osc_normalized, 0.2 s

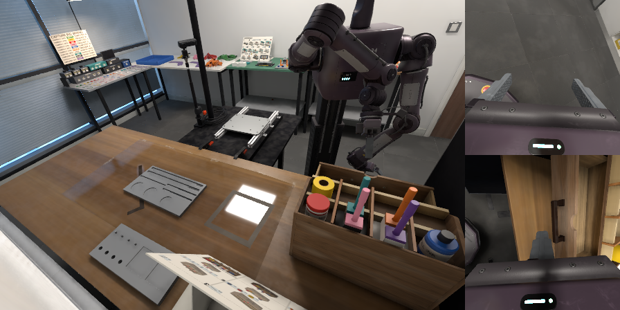R 433 -17 1071, 58 -7 -81, 75 -32 57, 0. L 18 272 614, -20 66 -72, 71 61 36, 110. Base. Camera 1086 -399 1576, -79 -14 -60, -10 99 -10

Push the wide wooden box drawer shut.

[0.011, -0.002, -0.017, 0.000, 0.000, 0.000, 0.99, 0.000, 0.000, 0.000, 0.000, 0.000, 0.000, -1.00, 0.000, 0.000, 0.000]
